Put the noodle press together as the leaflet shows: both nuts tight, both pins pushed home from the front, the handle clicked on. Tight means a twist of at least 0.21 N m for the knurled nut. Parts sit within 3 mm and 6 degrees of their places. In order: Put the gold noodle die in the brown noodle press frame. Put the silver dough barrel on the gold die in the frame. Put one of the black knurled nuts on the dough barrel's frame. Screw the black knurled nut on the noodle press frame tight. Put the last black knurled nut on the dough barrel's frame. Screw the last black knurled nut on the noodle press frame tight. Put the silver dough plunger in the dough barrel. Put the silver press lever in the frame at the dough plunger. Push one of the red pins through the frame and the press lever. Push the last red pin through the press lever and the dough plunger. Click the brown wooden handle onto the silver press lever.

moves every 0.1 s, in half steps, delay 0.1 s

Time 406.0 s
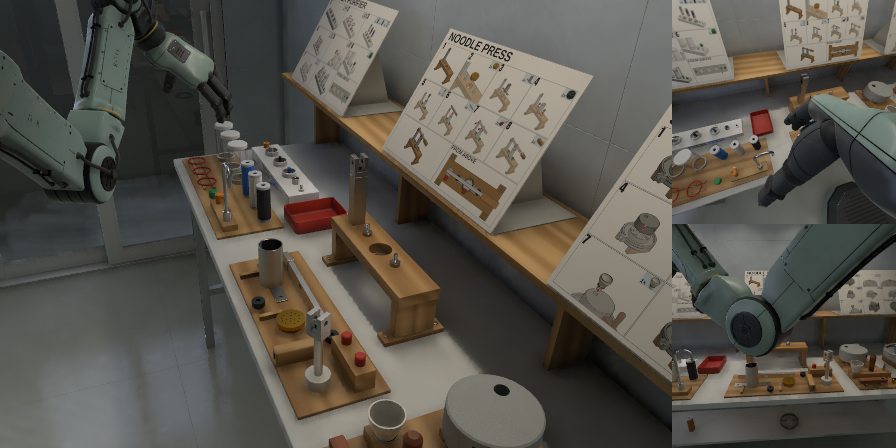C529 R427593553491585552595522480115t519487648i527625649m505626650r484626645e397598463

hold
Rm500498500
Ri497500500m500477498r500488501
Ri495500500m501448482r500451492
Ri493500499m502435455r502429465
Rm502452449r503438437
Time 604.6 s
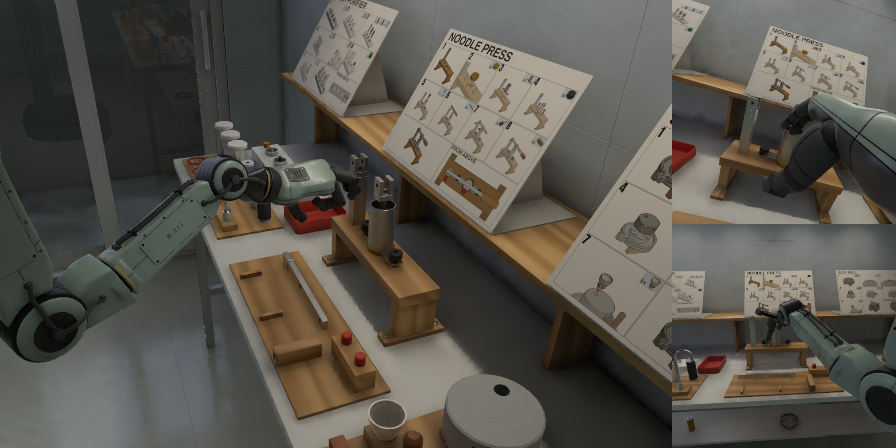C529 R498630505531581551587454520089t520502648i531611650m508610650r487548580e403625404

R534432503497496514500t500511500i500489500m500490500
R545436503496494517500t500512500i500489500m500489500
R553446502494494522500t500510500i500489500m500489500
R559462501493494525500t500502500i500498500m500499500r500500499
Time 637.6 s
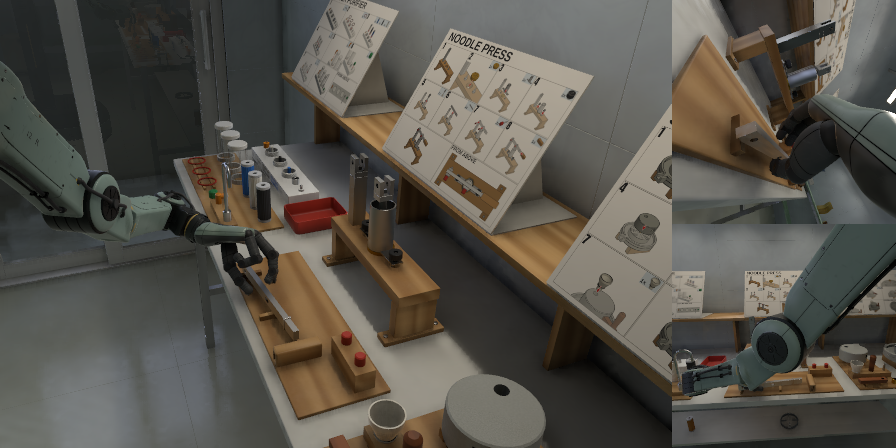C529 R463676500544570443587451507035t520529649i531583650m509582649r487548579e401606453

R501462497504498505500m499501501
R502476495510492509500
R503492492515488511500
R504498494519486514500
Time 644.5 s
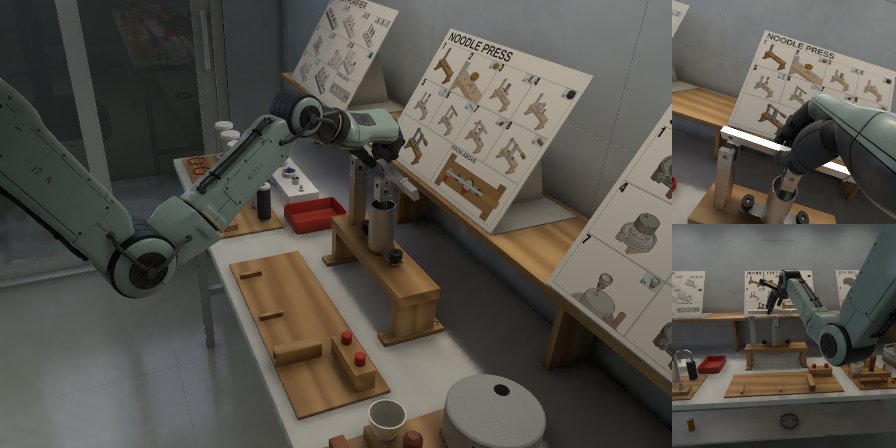C529 R524611516522585548588462527006t519542649i531567650m508568649r487552567e429614425

hold
hold
R500504500499500498500
R498508501
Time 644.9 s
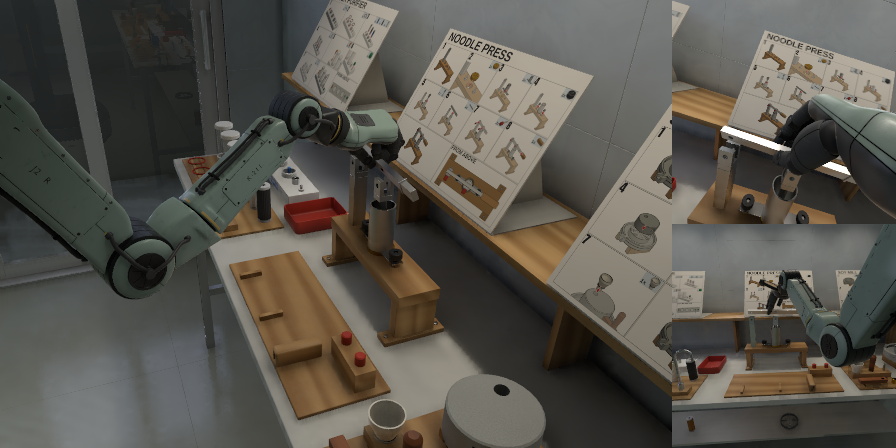C529 R524611515523585548588461527006t519542649i531567650m508568649r487552567e429614425

R497510499499498498500
R497510499
R499510498499498498500
R497508499
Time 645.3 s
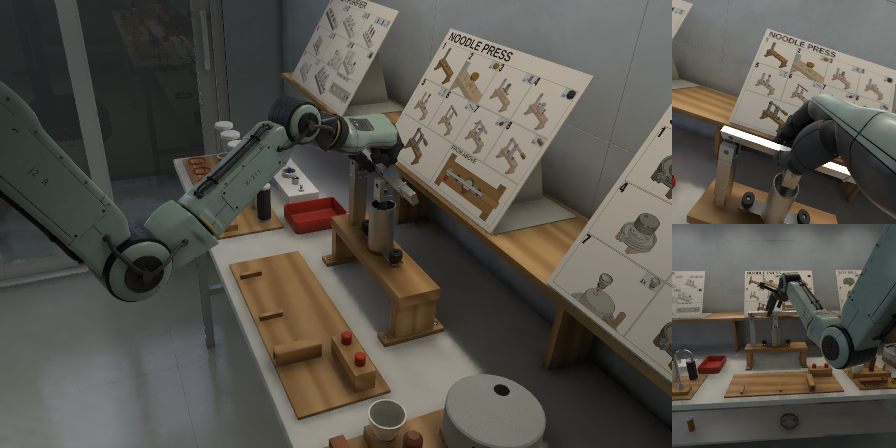C529 R524613516523585548587460528006t519542649i531567650m508568649r487552567e428615424

R497506497
R496502500499500503500
R501500502495500515500
R508500503490500528500
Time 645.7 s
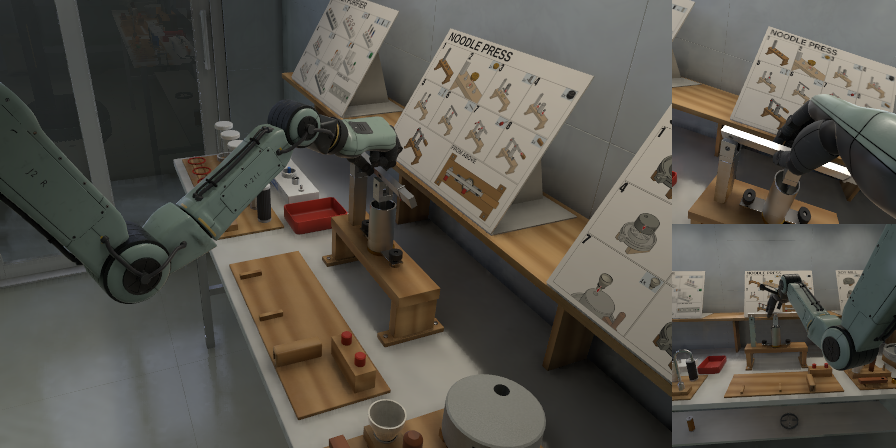C529 R523615515522585547588462528006t519542649i531567650m508568649r487552567e427615423

R512500503485500532500
R512502503485500532500
R510500504487500531500
R508500503489500526500t505525491i498488496
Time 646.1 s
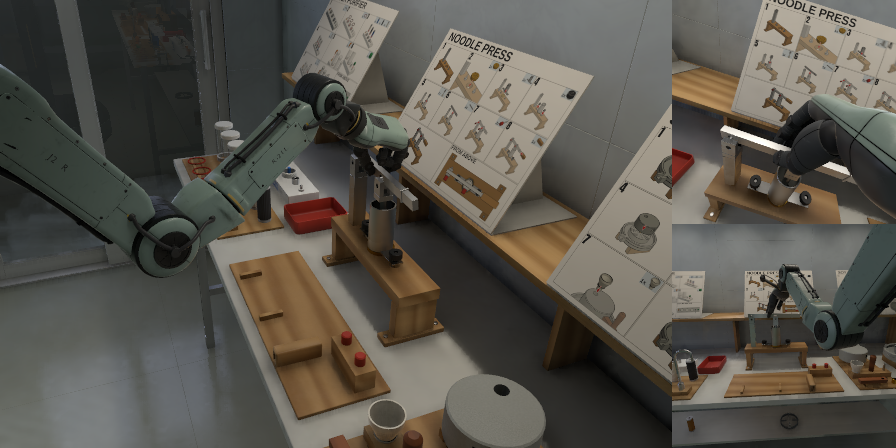C529 R524616516500592539594487531006t519542649i531567650m508568649r487552567e437608430

R504498500493500514500
hold
hold
hold
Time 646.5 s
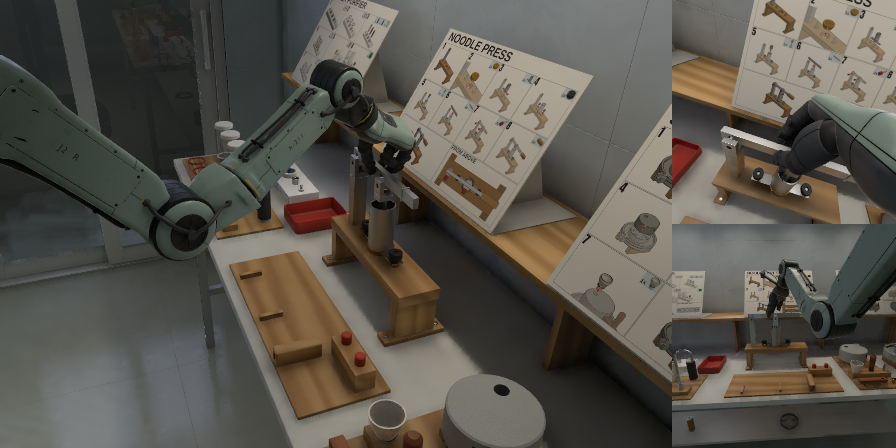C529 R525616516491593535595497531006t520542649i531567651m508568649r487552567e443603434

R501508497
R501516497
R501520497
R502516499
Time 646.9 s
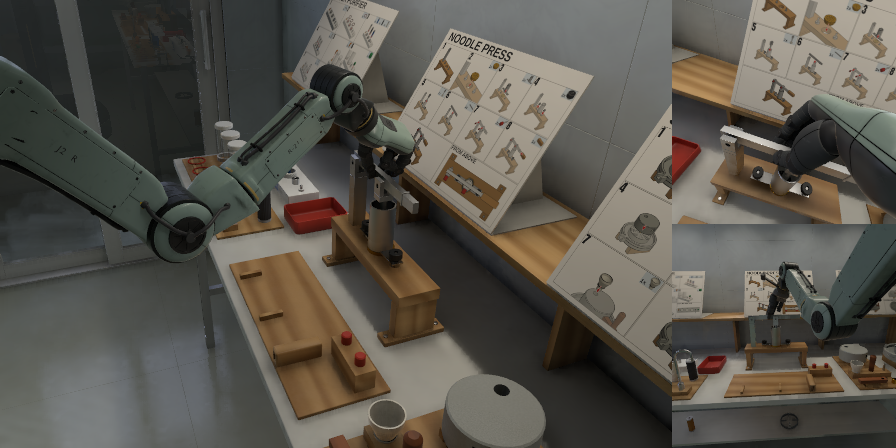C529 R525618516491593535595497531006t520542649i531567651m508568649r487552567e442604433

R500508500
hold
R499500498
hold
hold
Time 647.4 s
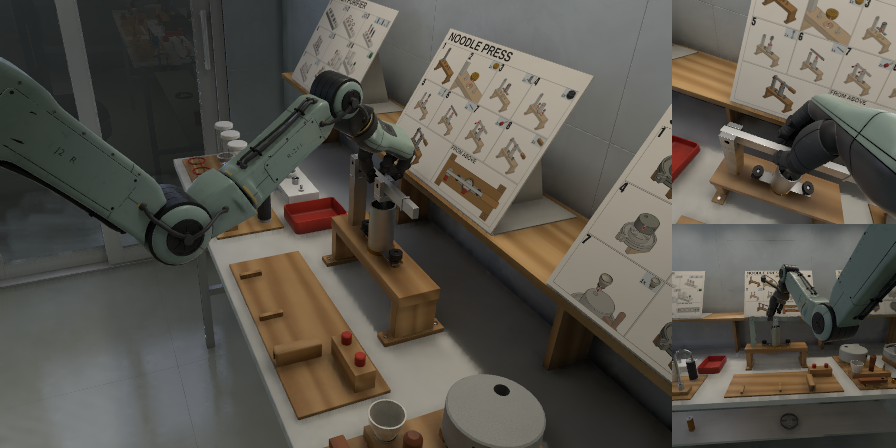C529 R525620516491593535595497531006t520542649i531567651m508568649r487552567e442605433

hold
R500500500500500500500t502513496i499494498m499495498
Rt499500500i500499500m500499500
Rt500499500i500501500m500501500
hold
Rt500500499i500501499m500501499
Rt500499500i500501500m500501500
Rt500496500i499505500m500505500r500500501
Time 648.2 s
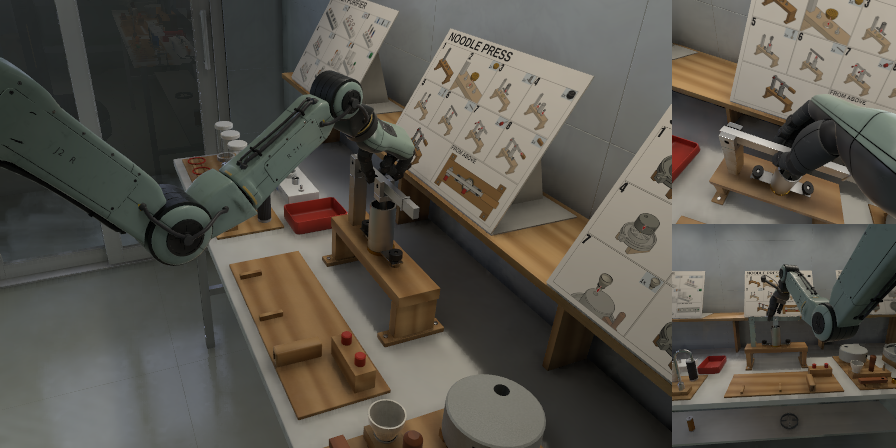C529 R525620516491593535595497531010t519540649i532569651m508570650r487552567e442605433

Rt500492500i499511499m500509500r500498506
Rt500494500i499509499m500507500r500497508
Rt500498500i500505500m500503500r500497508
Rr500499506
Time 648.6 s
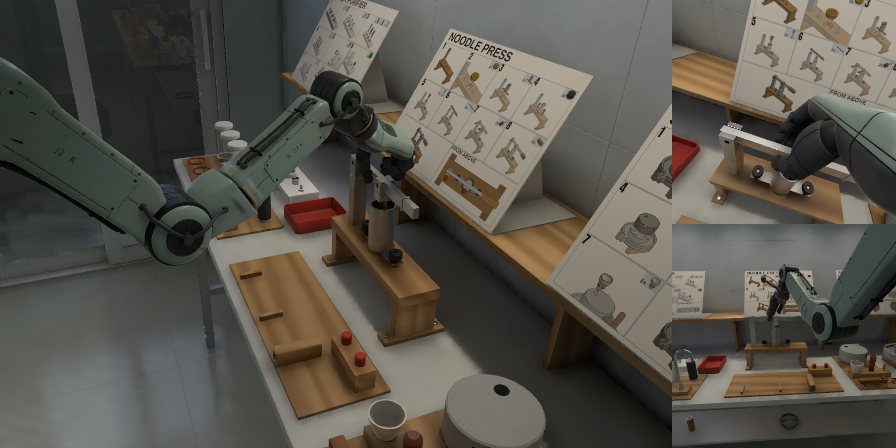C529 R525620516491593535595497531025t519534649i531577650m508578650r487550572e442605433

Ri500499500r500500504
Rr500500503
hold
hold
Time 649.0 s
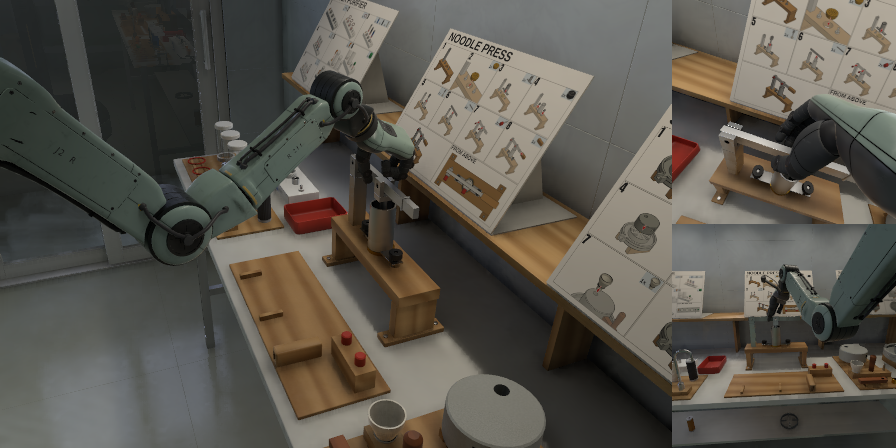C529 R525620516491593535595497531024t519534649i531578650m508578650r487548579e442605433

R497474508
R495450513
R494444516
R493452514
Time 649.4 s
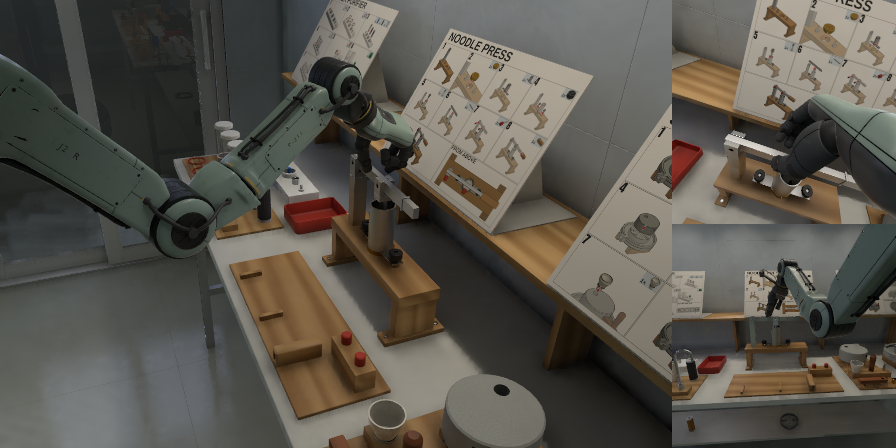C529 R524613518492593536595497531024t519534649i531578650m508578650r487548579e443603434

R497470508
hold
hold
hold
hold
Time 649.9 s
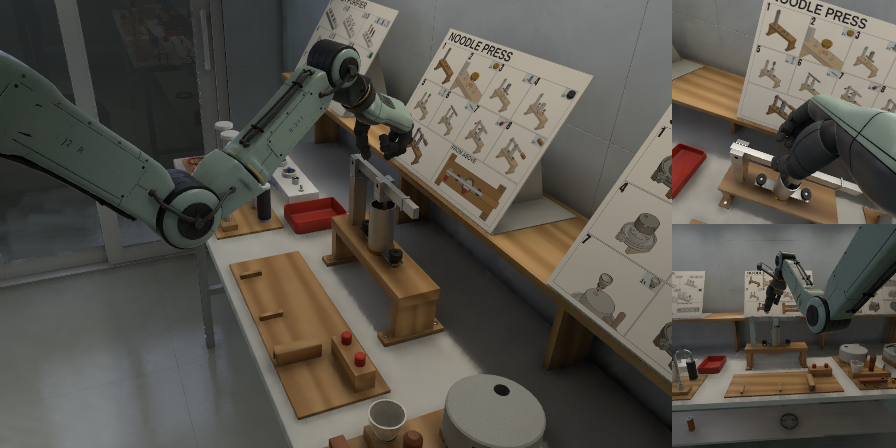C529 R524608519491593535595497531024t519534649i531578650m508578650r487548579e445600437

Rt500499500i500503501
Rt500489502i499514503m499491493
Rt500472502i495531502m498478473
Rt500461500i491539499m499476454
Rt500464497i492532496m500486456
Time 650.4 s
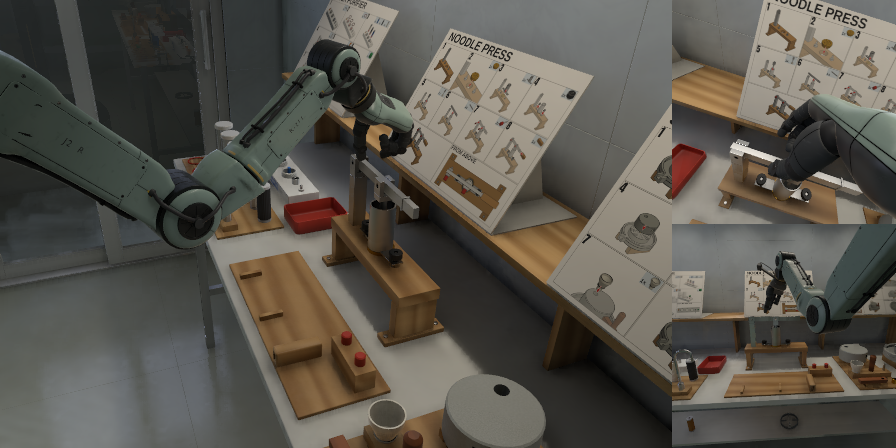C529 R524608519491593535595497531044t519517651i528599653m507561633r487548579e445600437

Rt500477496i493518495m501495470
hold
Rm501499493
Rm500501495
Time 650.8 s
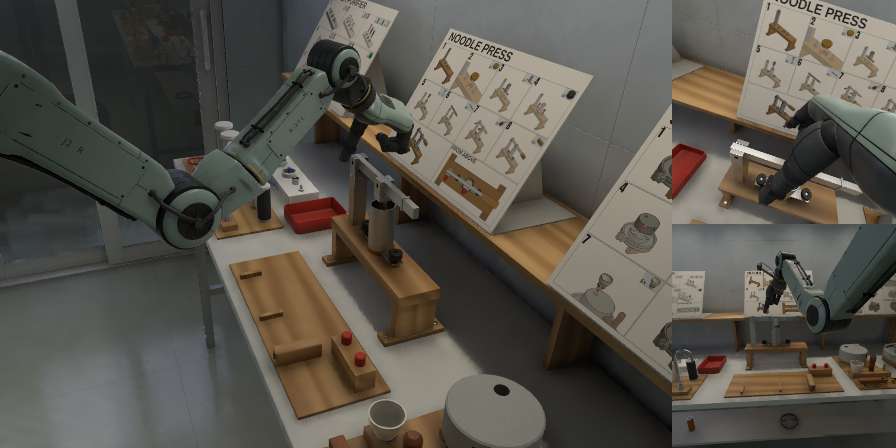C529 R524608519491593535595497531079t519488648i520620650m507551594r487548579e445600437

R497496499t501505501i500499500m500501497
R485480491500498500500t500509501i500496500
R474468479501496502500t500512501i500494500
R466482456501496502500t500511500i500495499
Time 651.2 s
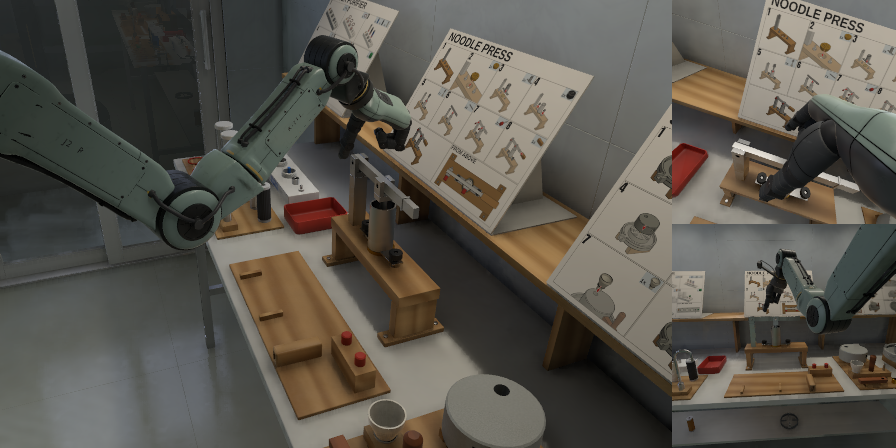C529 R522605518491593535595497532070t520494649i520613652m508552590r487548579e444601437

R463502438501496502500t500511500
R464520430501494502500t500511500
R470530428501494502500t500511500i500498499
R475538430502494504500t500511500i500494499
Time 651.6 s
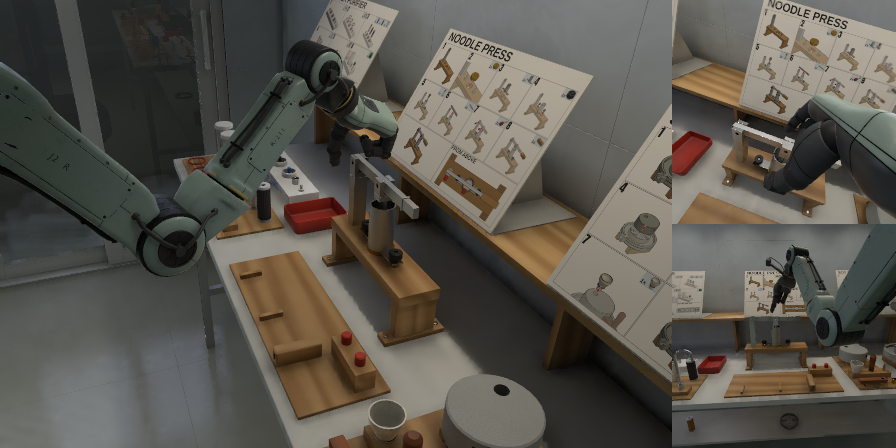C529 R514607505490593536594497535054t519508649i520609650m508552590r487548579e440607429

R478542431t500510500i500490500
R482546432499496503500t500510500i500490500
R485548433501494502500t500509500i500490500
R488548436501494502500t500508500i500489500
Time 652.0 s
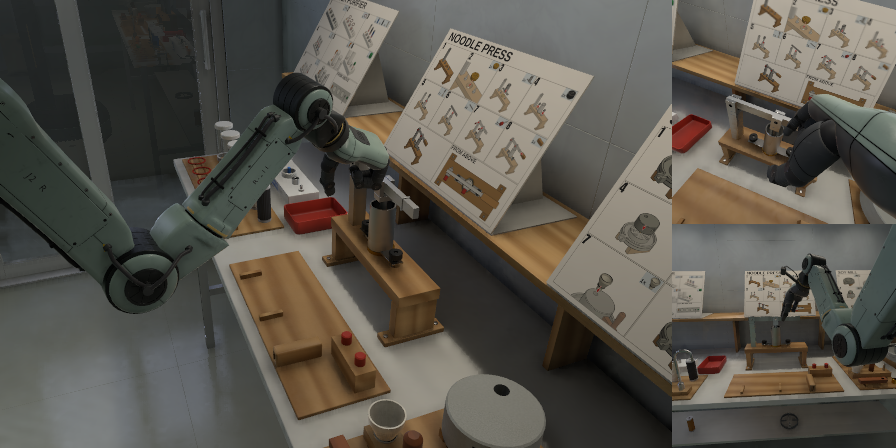C529 R509616490487592537592498538036t519520649i520599650m508552590r487548579e432615418

R490550435501494502500t500508500i500489500
R493554438502496504500t500502500i500489500
R496554439501496502500t500502500i500495500
R499556440501494502500t500499500
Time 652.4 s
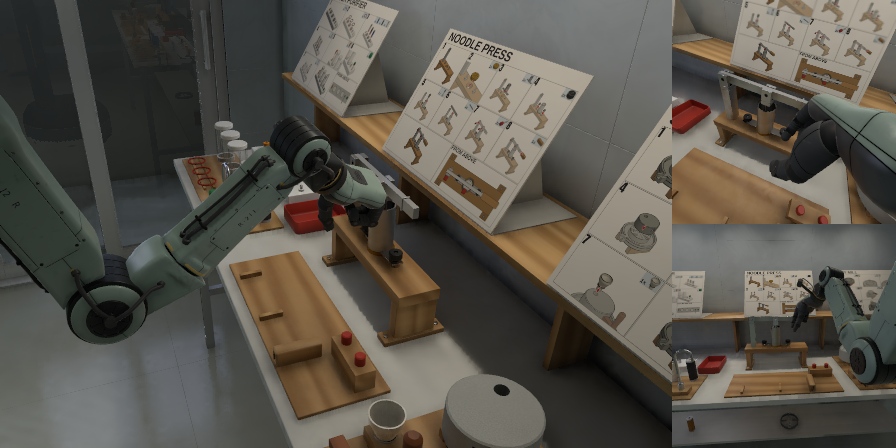C529 R507627475484591537591498542023t519527649i520586650m508552590r487548579e424620408

R502558443t501507499i501493499m500500499r500500499
R503560445501496502500t500501500i500497500m501500500r500500501
R505562446501496502500t500504499i500495499m500500499r500500501
R509564449501496502500t499499500i499501500m500500501r500500501
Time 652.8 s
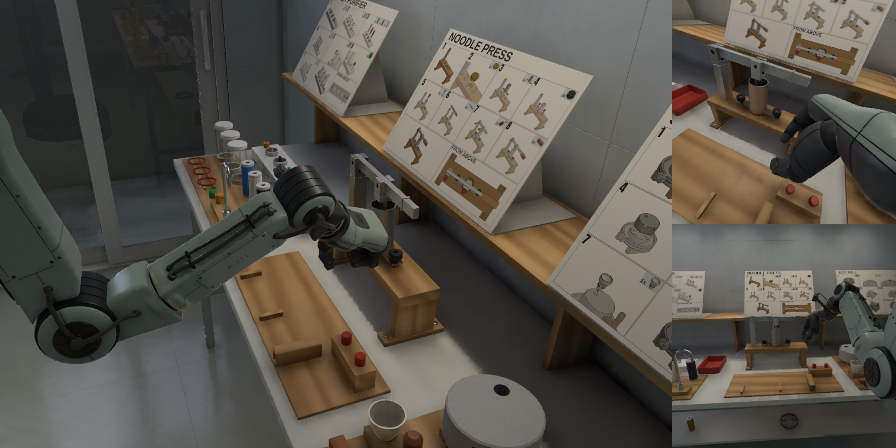C529 R507640463482591538589499545017t520530649i521581650m508552589r487548579e417623401

R510566452500496500500
R513568458500496500500
R513568464501496502500t500499500
R510560476501496502500
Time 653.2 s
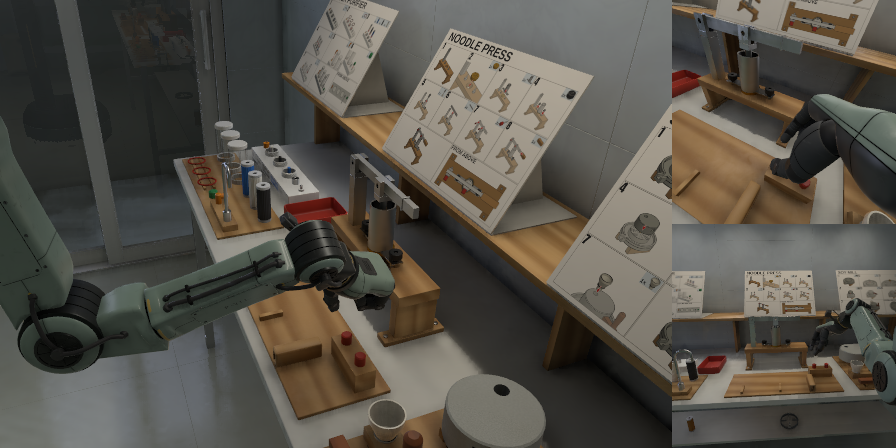C529 R510655453480590538588500548018t519530648i520582650m508552590r487548580e414624397

R506546489
R503526497
hold
hold
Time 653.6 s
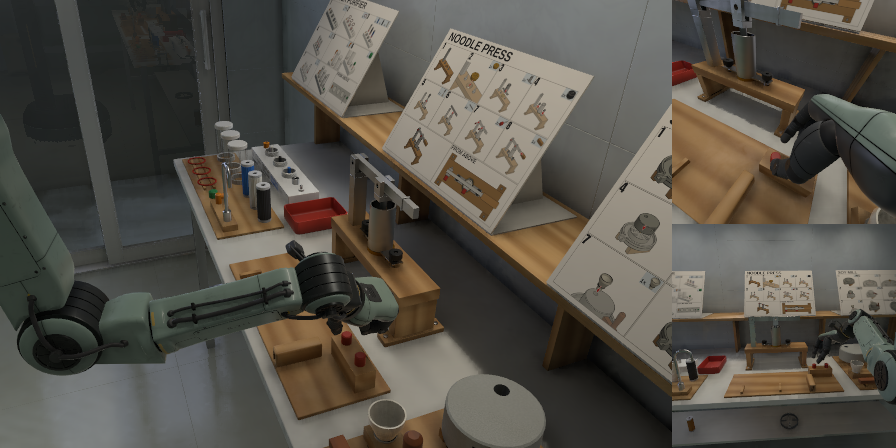C529 R511663450479590538587500550019t519529648i520582650m508552590r487548580e415624396

hold
R497516503
R496534506498498501500t500501500i500499500
R494540507t500504500i500496500
R496534506
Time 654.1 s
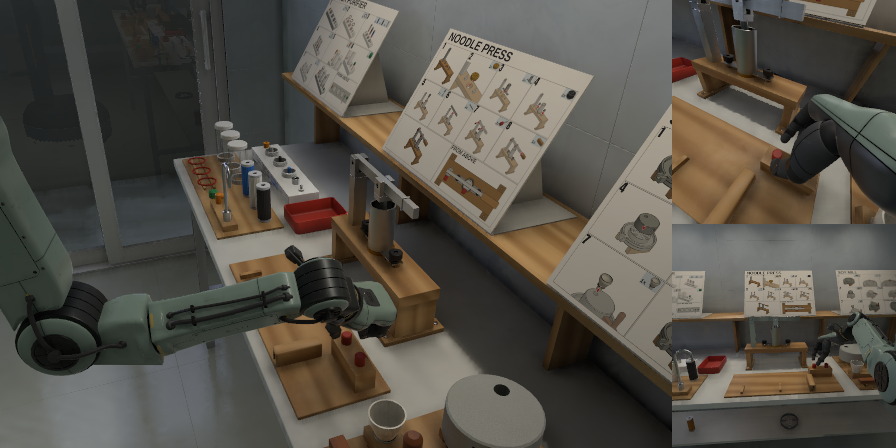C529 R510667451478590537587500550019t519529648i520582650m508552590r487548580e414624396

R497520503t500504500i500496500
Rt500503500i500496500
Rt500503500i500496500
Rt500503500i500495500
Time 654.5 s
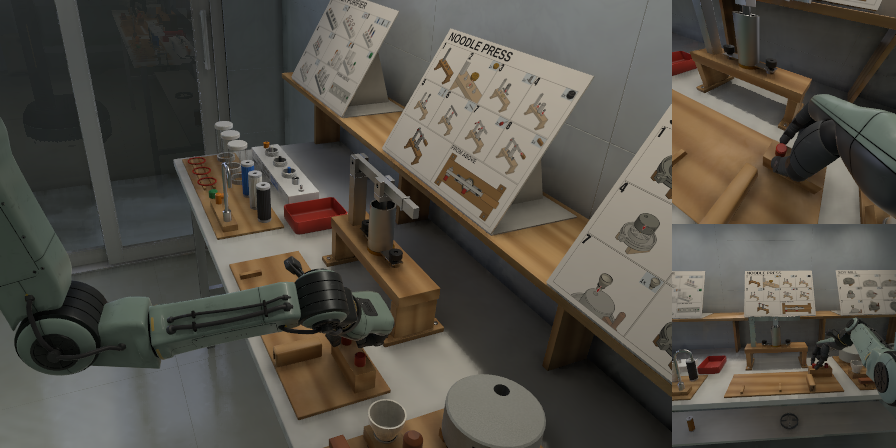C529 R510672452478590537586501550012t519534648i520578650m508552590r487548580e414624397

Rt500503500i500495500
Rt500503500i501495500
R500500500t500503500i500500499
Ri501495499m500500499
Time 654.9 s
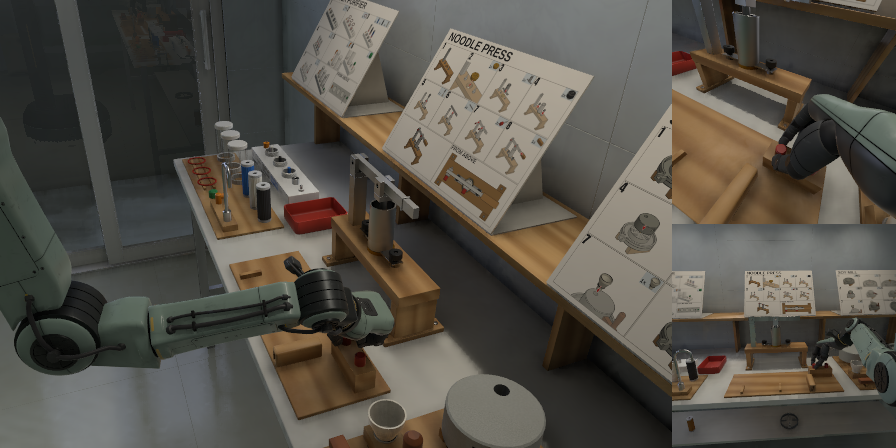C529 R510672452478590537586501550007t519537648i521574651m508552590r487548580e414624397

Rt501510497i502488496m500500497r500500497
Rt502517495i503481494m500499496r500500496
R500496500t502519494i503480493m500500496
R500474500t502519494i503480493m500500496r500500496
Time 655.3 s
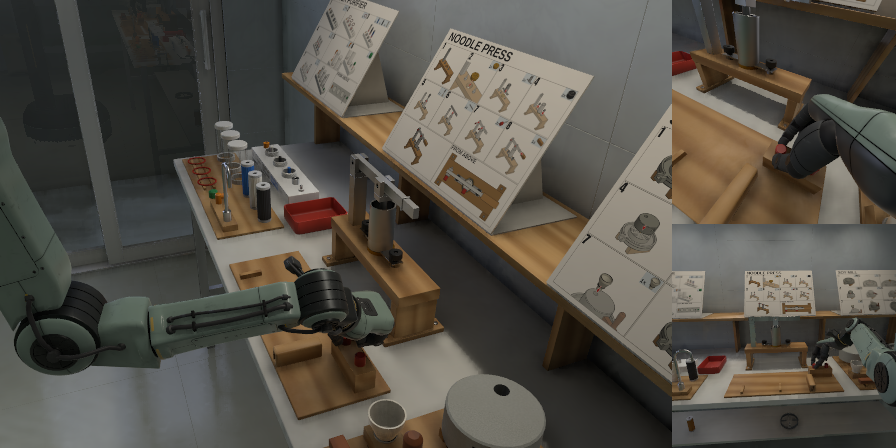C529 R510672452478590537586501550005t519538648i521572650m508552588r487548578e414624397

R500452500499500498500m500500496
R497440503500498496500m500500496r500500497
R496440510499494492500m500500496r500501497
R491448525497490482500
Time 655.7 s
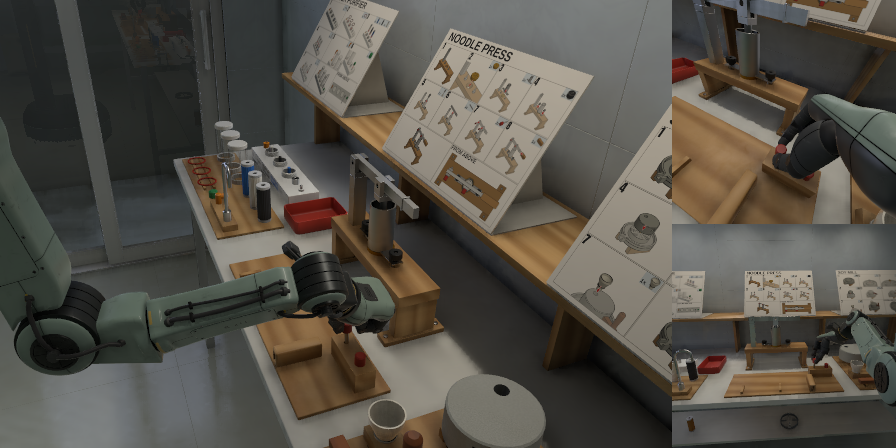C529 R509663452480591537586499550004t519538648i521571650m508552583r487548574e413624397

R486456543497486473500t503519494m500500496r500501497
R480464552498482468500
R479468554497482467500m500500497r500501497
R479468554497484467500m500501498
